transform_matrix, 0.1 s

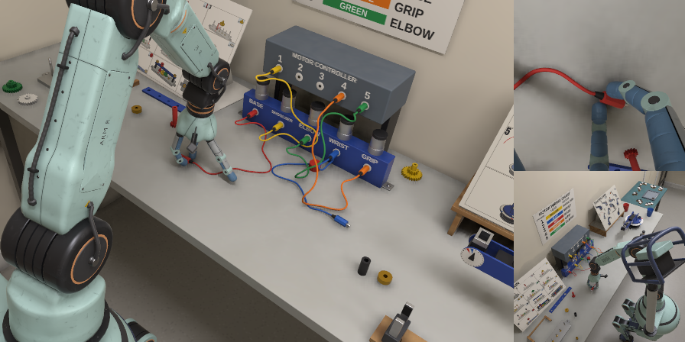R 382 133 17, -2 16 -99, -12 98 16, 85, tips 0 -118 122, 15 9 148, -15 8 148. Base. Camera -253 -500 729, 63 44 -64, 62 -78 8
matrix: -0.993 -0.118 -0.017 0.382 -0.119 0.980 0.157 0.133 -0.001 0.157 -0.988 0.017; gripper: 0.085; thumb: 0.000 -0.118 0.122; index: 0.015 0.009 0.148; middle: -0.015 0.008 0.148
base: 0.000 0.000 0.000

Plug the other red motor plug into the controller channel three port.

gripper: 0.067; thumb: 0.000 -0.117 0.122; index: 0.009 0.005 0.147; middle: -0.008 0.005 0.147
